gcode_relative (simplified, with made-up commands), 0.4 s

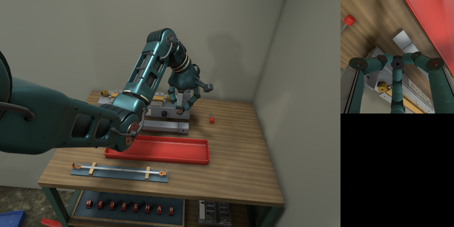R 538 -262 92, 0 0 -100, -28 96 0, 20, tips 0 -18 152, 16 9 152, -16 9 153. Base. Camera -88 -204 574, 78 -3 -63, 0 -100 4

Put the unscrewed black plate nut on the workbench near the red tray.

G91 G1 X-33.5 Y-59.8 Z-16.7 A0.2 B-0.1 C-15.2 S4.6
